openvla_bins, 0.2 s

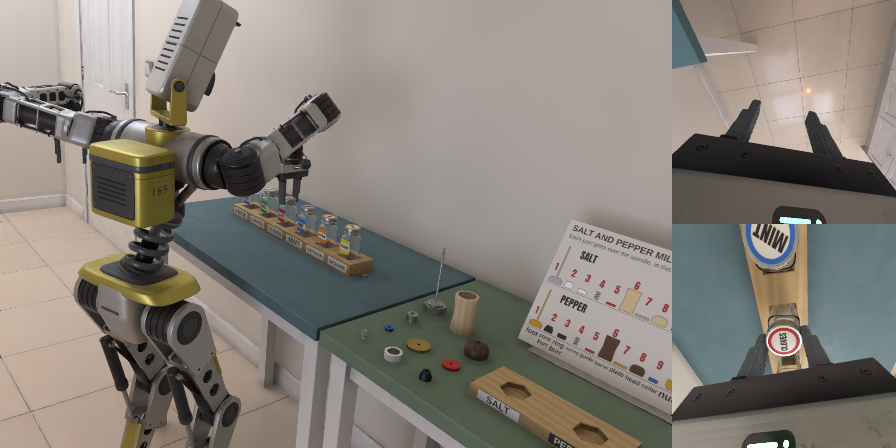R -148 -77 1857, -10 94 32, -67 17 -72, 45. L -840 -206 1891, -10 94 32, -95 1 -31, 63. Base. Camera 644, 10 -94 -32

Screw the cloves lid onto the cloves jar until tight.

127 128 128 130 114 122 146 128 128 128 128 128 128 147 128 128 128
